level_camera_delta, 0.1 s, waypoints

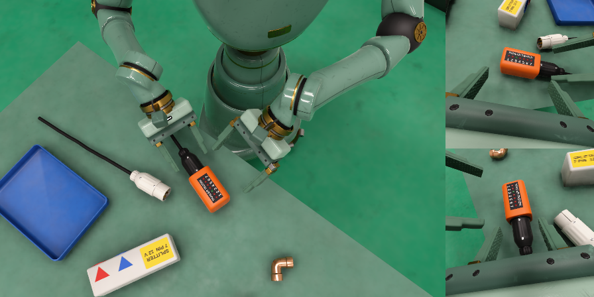R -91 722 248, 40 69 -60, -83 0 -56, 64. L 7 703 220, -60 69 -42, -57 1 82, 105. Camera 792, -2 94 35, 100 2 0

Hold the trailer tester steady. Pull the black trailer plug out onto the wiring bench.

R503535495500500500500 L482521488500501500500
